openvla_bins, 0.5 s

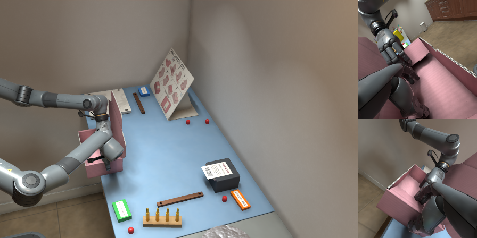R -317 191 1626, -7 72 69, -30 -68 67, 54, tips 17 15 123, 27 85 125, 6 86 124, -16 82 121. L -353 140 1748, -2 79 61, -38 -57 73, 70, tips 17 -4 124, 28 -91 125, 6 -90 124, -17 -91 121. Base. Camera 2059, 4 -80 -60

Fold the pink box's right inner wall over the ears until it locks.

129 136 130 114 131 124 111 128 131 128 128 123 128 128 123 128 128 128 128 128 117 120 128 128 128 196 128 130 128 128 127 128 128 126 127 128 126 128 128 128 128
